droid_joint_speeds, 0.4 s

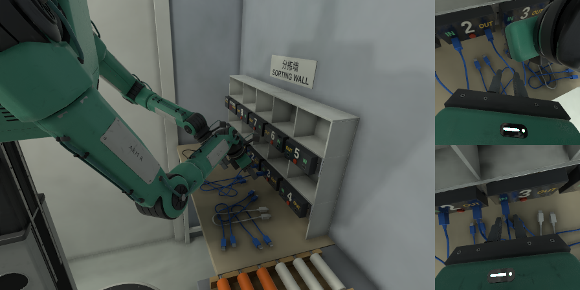R joints 26 -9 -44 69 -15 -72 52, 642 74 104, 56 -5 -83, -8 -100 0, 26. L joints 34 45 -70 106 27 -45 33, 553 148 129, 51 -36 -79, -57 -82 0, 26. Torso joints 861. Base. Camera 216 -633 605, 33 85 -42, 93 -36 1

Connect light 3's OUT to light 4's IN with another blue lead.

[-0.01, 0.01, 0.01, 0.11, 0.01, -0.07, -0.03, 0.66, -0.01, 0.03, -0.07, 0.04, 0.03, 0.09, -0.13, 0.76, 0.000, 0.000, 0.000, 0.000]
